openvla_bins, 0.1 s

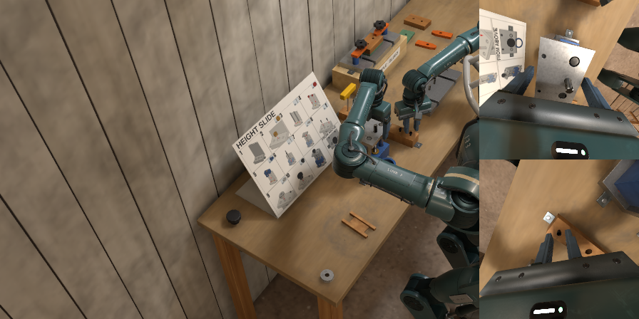R 592 -108 2010, 16 68 72, -97 25 -3, 24. L 423 -97 1878, 15 68 72, 77 38 -51, 93. Base. Camera 1531, -15 -68 -72

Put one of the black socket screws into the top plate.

128 130 130 128 128 128 52 128 128 128 128 128 128 215 128 128 128
